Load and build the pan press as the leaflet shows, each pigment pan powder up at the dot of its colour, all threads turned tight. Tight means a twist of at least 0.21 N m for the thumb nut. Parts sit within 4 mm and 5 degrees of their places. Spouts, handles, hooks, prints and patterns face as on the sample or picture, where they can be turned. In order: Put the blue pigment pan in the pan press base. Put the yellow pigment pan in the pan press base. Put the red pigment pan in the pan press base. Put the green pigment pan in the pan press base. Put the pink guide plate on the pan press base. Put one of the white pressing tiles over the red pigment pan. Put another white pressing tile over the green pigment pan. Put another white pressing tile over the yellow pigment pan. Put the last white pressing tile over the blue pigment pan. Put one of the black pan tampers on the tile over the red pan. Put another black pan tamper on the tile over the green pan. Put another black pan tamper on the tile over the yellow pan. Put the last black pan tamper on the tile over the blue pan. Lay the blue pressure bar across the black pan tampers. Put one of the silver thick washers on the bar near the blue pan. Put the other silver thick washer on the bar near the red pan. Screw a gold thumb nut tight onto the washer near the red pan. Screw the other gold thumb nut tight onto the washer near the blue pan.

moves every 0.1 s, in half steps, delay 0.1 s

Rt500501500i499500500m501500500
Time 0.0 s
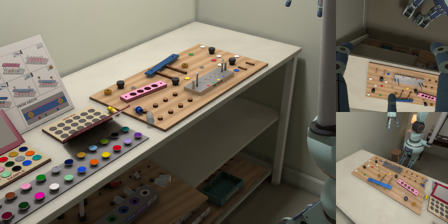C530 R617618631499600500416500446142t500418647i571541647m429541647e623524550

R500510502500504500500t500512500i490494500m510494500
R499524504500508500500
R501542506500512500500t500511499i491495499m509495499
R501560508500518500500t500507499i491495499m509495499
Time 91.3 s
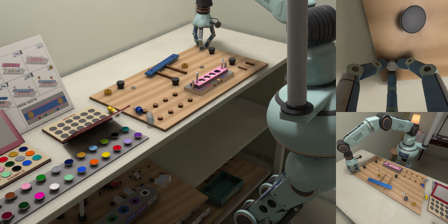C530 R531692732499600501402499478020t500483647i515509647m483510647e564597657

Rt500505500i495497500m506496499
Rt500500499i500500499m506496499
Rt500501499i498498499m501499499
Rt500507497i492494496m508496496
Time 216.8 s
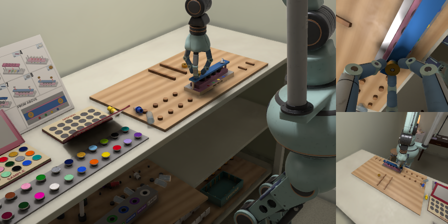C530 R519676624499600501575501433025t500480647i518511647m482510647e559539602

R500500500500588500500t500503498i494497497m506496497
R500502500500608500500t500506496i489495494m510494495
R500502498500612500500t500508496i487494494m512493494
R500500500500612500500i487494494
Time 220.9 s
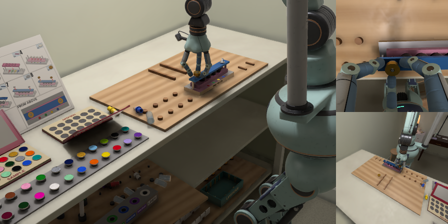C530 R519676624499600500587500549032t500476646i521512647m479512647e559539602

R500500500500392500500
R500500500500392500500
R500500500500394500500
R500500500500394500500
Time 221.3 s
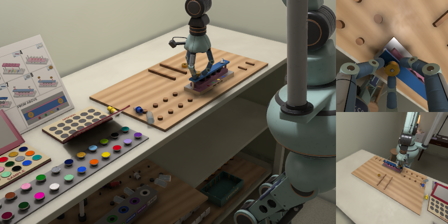C530 R519676624499600500524500597033t500475646i521512647m479512647e559539602

R500500500500392500500
R500500500500392500500
R500500500500394500500
R500500502500392500500
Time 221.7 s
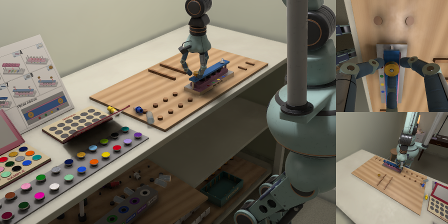C530 R519676624499600500456499590033t500475646i521512647m479512647e559539602

R500500502500392500500
R500500500500392500500
R500500500500394498500
R500500500500394498500
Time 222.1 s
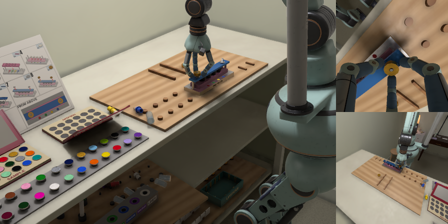C530 R519676624499600500402499521033t500475646i521512647m479512647e559539602

R500500500500392500500
R500500500500392500500
R500500500500392500500
R500500500500392500500
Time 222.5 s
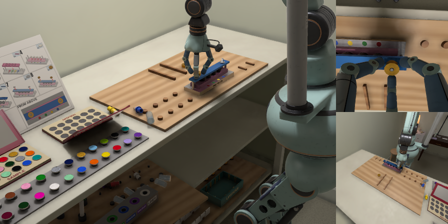C530 R519676624499600500416500445033t500475646i521512647m479512647e559539602

R500500500500392500500
R500500500500394500500
R500500500500392500500
R500500500500390500500
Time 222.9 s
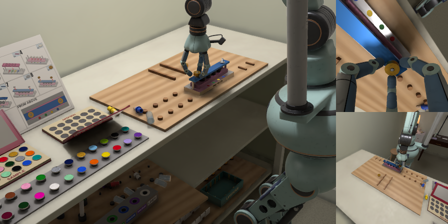C530 R519676624499600500481500402033t500475646i521512647m479512647e559539602

R500500500500390500500
R500500500500392500500
R500500500500400500500
R500500500500438500500
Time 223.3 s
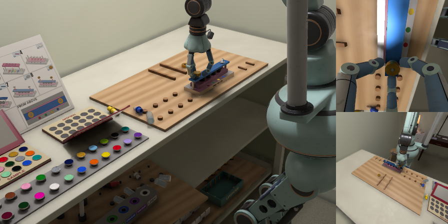C530 R519676624500600500550500413033t500475646i521512647m479512647e559539602

R500500500500478500500
hold
hold
R500500500500494500500t500505500i494497499m505498500
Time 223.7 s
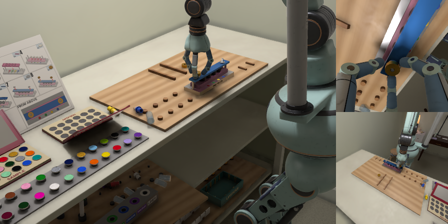C530 R519676624500600500572500431033t500475646i521512647m479512647e559539602

R500500500500490500500t500510500
Rt500505500m505498500
R500500500500504502500t500505500i500500499m505497500
R500500500500544500500t500502499i497498499m502499499
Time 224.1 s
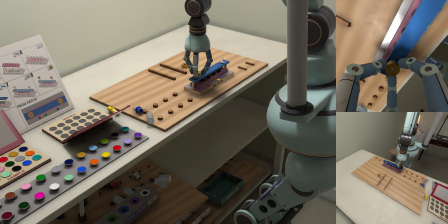C530 R519676624500600500575500434025t500481647i518511647m482511647e559539602

R500500500500588500500t500505498i493496497m506496497
R500500500500608500500t500507497i490495496m508494495
R500500500500612500500t500508496i489495495
R500500500500614500500t500508496i489494495m508493495
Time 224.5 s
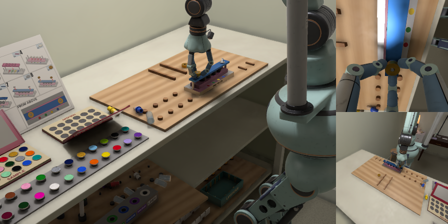C530 R519676624499600500521500402023t500482647i518510647m484510646e559539602

R500500500500612500500t500509496i488494495m509492495
R500500500500612500500
R500500500500612500500
R500498500500610500500
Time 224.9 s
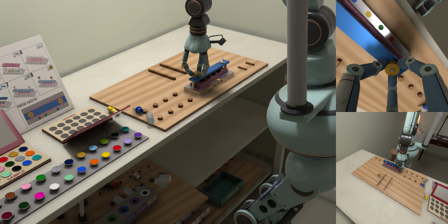C530 R519677624499600500442500419022t500482646i517510646m484510646e559539602

R500498500500612500500
R498500500500612500500
R498500500500612500500
R500500500500612502500
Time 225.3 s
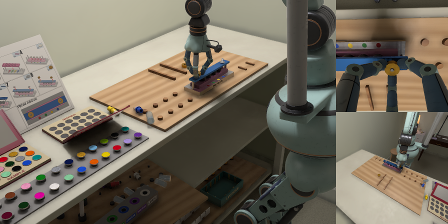C530 R519677624500600500402500478022t500481647i517510646m484510646e559539602

R500500500500612502500
R500500500500612500500
R498500500500612500500
R498500500500610500500
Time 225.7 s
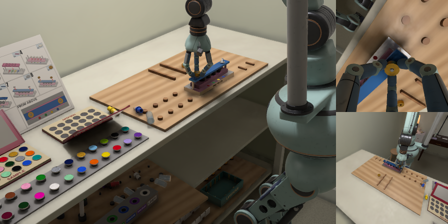C530 R519677624500600500425499566022t500481647i517510646m484509646e559539602

R500500500500612502500
R500500500500612502500
R500500500500612500500
R498500500500612500500i490493495
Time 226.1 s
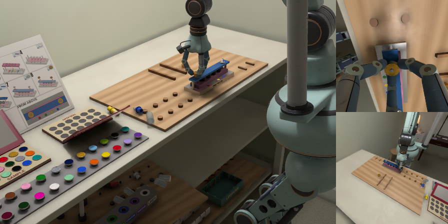C530 R519677624499600500498500600022t500481647i517510646m483509646e559539602

R498500500500612500500
R500500500500614500500
R500500500500612500500
R500500500500610500500
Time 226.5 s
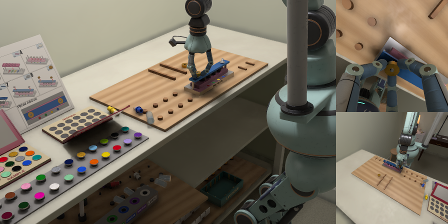C530 R519677624499600500573500569022t500482647i517510646m483509646e559539602

R500500500500612500500
R498500500500614500500
R498500500500606500500
R500500500500566500500
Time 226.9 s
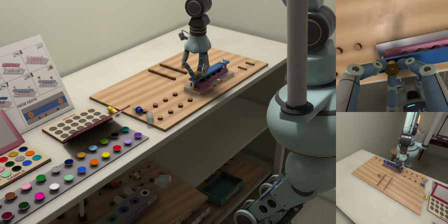C530 R519677624499600500600501503022t500482647i517510647m484510646e559539602

hold
R500500500500504500500t500508497i492494496m507492496
Rt500507497i493495497m505493497
hold
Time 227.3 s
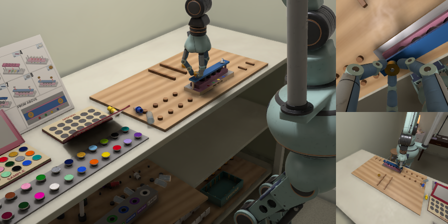C530 R519677624499600500596501473022t500482647i517509647m484510646e559539602

R498500500500498500500t500505498i495496498m504495498
R498500500500496500500t500502499i498499499m502499499
R500500500500490500500t500499500i501500500m499501500
R500500500500478500500t500497500i502501500m497502500
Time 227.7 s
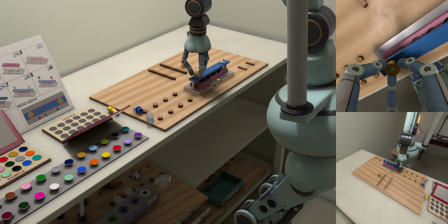C530 R519677624499600500597501476024t500481647i518510647m483510647e559539602

R500500500500464500500t500495500i504502500m496502500
R500500500500440500500
R500500500500416500500t500497500i502501500
R500500500500404500500
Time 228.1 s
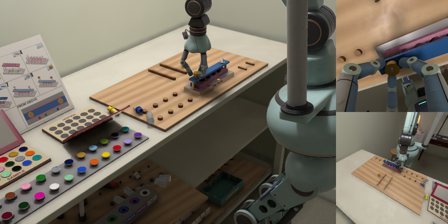C530 R519677624499600500599501511032t500476647i521512647m479512647e559539602

R500500500500402500500
R500500500500402500500
R500500500500400500500
R500500500500402500500
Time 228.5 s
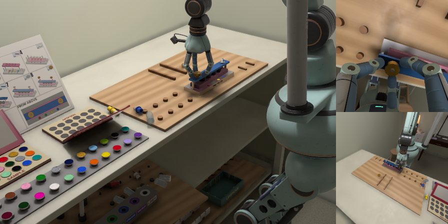C530 R519677624499600500566500575033t500476647i522512647m479512647e559539602

R500500500500402500500
R500500500500402500500
R500500500500400500500
R500500500500400500500
